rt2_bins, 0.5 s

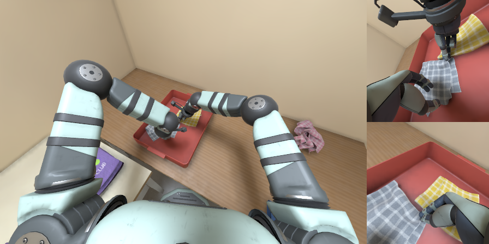R 550 78 33, -32 50 -80, 87 -18 -46, 0, tips 11 36 104, 19 39 104, 5 42 104, -8 37 47. L 448 133 66, -4 0 -100, -90 -43 4, 27, tips 13 -20 104, 20 -59 105, 5 -59 105, -8 -34 55. Base. Head 5 55. Camera 127 7 639, 57 5 -82, 9 -100 0

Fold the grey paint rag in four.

0 128 128 128 128 128 128 255 128 128 128 128 128 128 128 128 128 128 128 128 122 125 121 128 121 139 170 128 128 128 128 128 128 128 128 128 128 128 128 128 128 128 128 128
